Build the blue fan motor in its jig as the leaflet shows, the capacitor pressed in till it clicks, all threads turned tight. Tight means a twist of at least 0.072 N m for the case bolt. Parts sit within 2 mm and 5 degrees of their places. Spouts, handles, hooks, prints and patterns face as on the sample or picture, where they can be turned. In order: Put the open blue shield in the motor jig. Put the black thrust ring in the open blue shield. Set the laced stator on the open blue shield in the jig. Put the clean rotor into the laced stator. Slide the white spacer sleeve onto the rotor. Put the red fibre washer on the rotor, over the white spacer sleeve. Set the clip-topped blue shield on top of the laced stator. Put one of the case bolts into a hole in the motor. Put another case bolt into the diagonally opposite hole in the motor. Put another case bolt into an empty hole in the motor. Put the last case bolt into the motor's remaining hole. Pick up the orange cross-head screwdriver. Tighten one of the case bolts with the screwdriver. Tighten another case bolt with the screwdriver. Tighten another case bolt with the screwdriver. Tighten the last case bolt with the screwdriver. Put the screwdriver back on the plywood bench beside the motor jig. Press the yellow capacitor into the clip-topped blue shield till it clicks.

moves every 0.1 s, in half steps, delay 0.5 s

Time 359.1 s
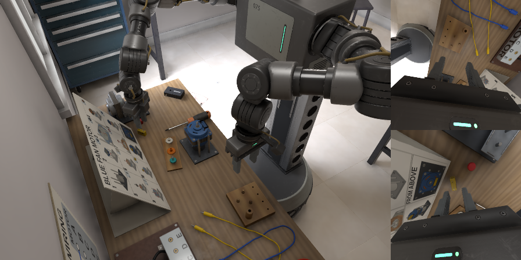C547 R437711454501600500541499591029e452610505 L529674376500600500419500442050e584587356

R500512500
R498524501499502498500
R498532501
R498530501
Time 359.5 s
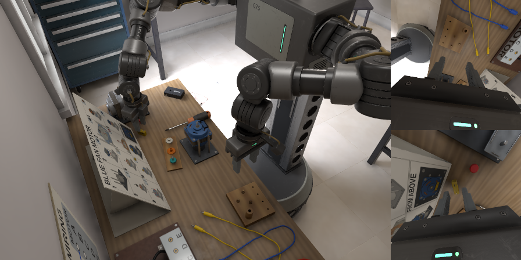C547 R436712454500600500544500590029e452611505 L529674376500600500419500442050e584587356

R500526500
R500518500
R500508500
hold
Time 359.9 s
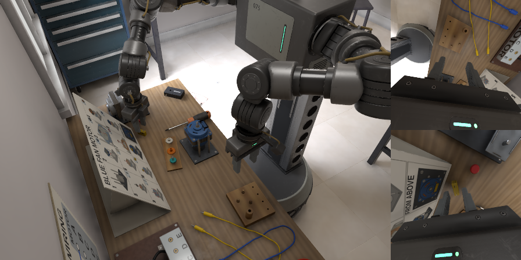C547 R436716454500600500544500590029e452614505 L529674376500600500419500442050e584587356

hold
R500500500500500500480
hold
hold
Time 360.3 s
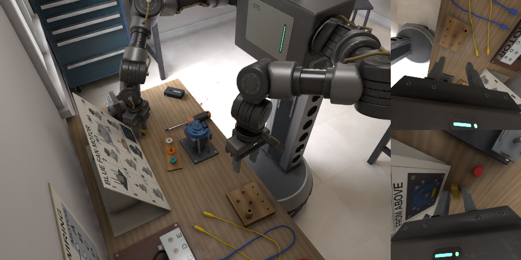C547 R436720454500600500544500590029e452617504 L529674376500600500419500442050e584587356

hold
hold
R498500501500500500496
hold
R500500500
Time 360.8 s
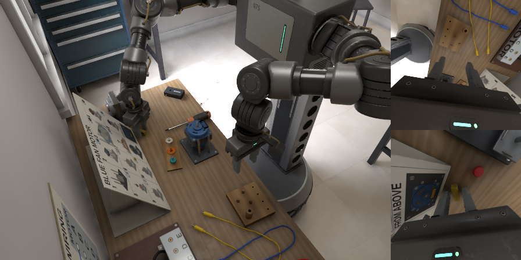C547 R436721454500600500544500590022e452617504 L529674376500600500419500442050e584587356

hold
hold
R500478500
R500452500
